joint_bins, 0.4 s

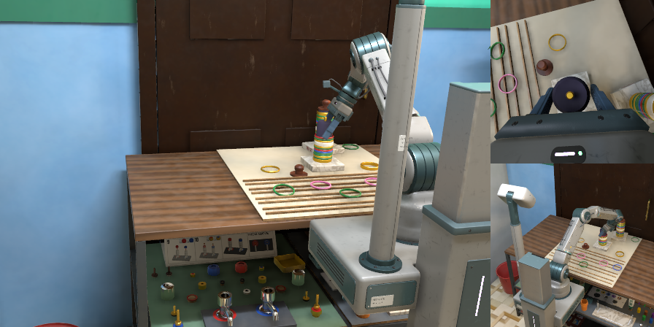R joints -3 49 -27 71 52 76 64, 694 -18 132, 8 49 -87, 99 -16 0, 70. Torso joints 445. Base. Camera -997 682 599, 92 -23 -31, -23 -97 3

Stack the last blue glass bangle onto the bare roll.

133 127 128 130 127 130 123 186 128 128 128 128
